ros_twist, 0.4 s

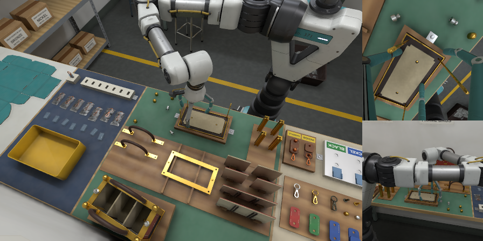R 359 -290 27, -2 -6 -100, -98 -20 4, 111, tips 0 -61 199, 52 30 200, -57 30 200. Base. Camera 773 -84 740, -44 -28 -86, -49 87 -4

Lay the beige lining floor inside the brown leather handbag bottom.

twist: {linear: {x: -0.001, y: 0.001, z: 0.087}, angular: {x: 0.01, y: -0.01, z: 0.01}}
gripper: {position: 0.122}
thumb: {thumb_x: 0.000, thumb_y: 0.018, thumb_z: 0.004}
index: {index_x: 0.000, index_y: 0.000, index_z: 0.000}
middle: {middle_x: 0.006, middle_y: -0.007, middle_z: 0.002}
cmd_vel: {linear: {x: 0.000, y: 0.000}, angular: {z: 0.000}}
